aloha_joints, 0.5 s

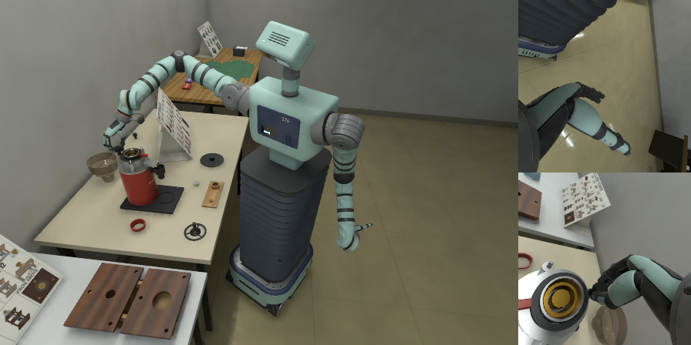R joints 20 108 -30 103 93 -45 50, 458 -523 995, 0 0 -100, 97 -25 0, 17, tips 14 25 104, 17 54 105, 4 55 105. L joints -27 -1 22 82 30 -135 -22, -131 396 652, -89 45 7, 30 49 82, 81, tips 13 10 103, 18 -89 104, 3 -90 105. Torso joints 256. Base. Camera 894 466 1633, -65 -44 -62, -59 81 5
[-0.476, -0.014, 0.383, 1.431, 0.517, -2.365, -0.390, 1.00, 0.013, 0.010, 0.103, 0.018, -0.089, 0.104, 0.003, -0.090, 0.105, 0.357, 1.889, -0.519, 1.797, 1.631, -0.790, 0.875, 0.22, 0.014, 0.025, 0.104, 0.017, 0.054, 0.105, 0.004, 0.055, 0.105, 0.256, 0.000, 0.000, 0.000]

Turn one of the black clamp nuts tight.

[-0.477, -0.014, 0.383, 1.432, 0.517, -2.364, -0.390, 1.00, 0.013, 0.010, 0.103, 0.018, -0.089, 0.104, 0.003, -0.090, 0.105, 0.666, 1.609, -0.589, 1.825, 1.556, -1.823, 2.194, 0.03, 0.017, 0.060, 0.085, 0.017, 0.029, 0.094, 0.004, 0.042, 0.100, 0.256, 0.000, 0.000, 0.000]
